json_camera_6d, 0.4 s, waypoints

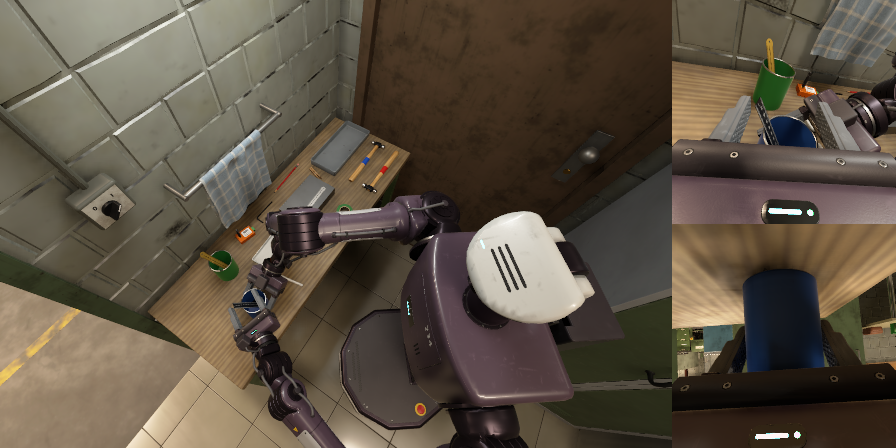R -250 256 938, -43 90 11, 87 44 -23, 72. L -261 224 860, -54 -62 57, 78 -62 7, 70. Base. Camera 998, 3 -50 -87
{"right": {"position": [-0.250, 0.256, 0.938], "rotation": [0.254, 0.000, 0.967, 0.868, 0.441, -0.228], "gripper": 0.072}, "left": {"position": [-0.261, 0.224, 0.860], "rotation": [-0.313, -0.483, -0.818, 0.780, -0.621, 0.069], "gripper": 0.070}, "base": [0.000, 0.000, 0.000]}

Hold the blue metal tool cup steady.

{"right": {"position": [-0.250, 0.256, 0.939], "rotation": [0.256, -0.006, 0.967, 0.868, 0.442, -0.227], "gripper": 0.102}, "left": {"position": [-0.239, 0.239, 0.820], "rotation": [-0.317, -0.479, -0.819, 0.779, -0.624, 0.062], "gripper": 0.070}, "base": [0.000, 0.000, 0.000]}
